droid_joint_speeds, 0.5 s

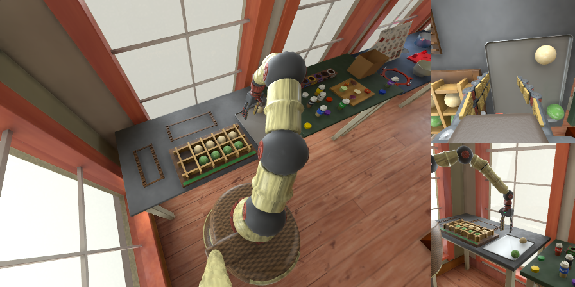R joints 30 33 30 72 1 45 -33, 605 -332 897, 0 1 -100, 4 -100 -1, 68. Torso joints 255. Base. Camera 40 161 1730, 46 -20 -87, -39 -92 0

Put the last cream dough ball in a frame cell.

[0.17, 0.53, -0.30, -0.61, 0.01, 0.38, -0.18, 0.48, 0.000, 0.000, 0.000, 0.000]
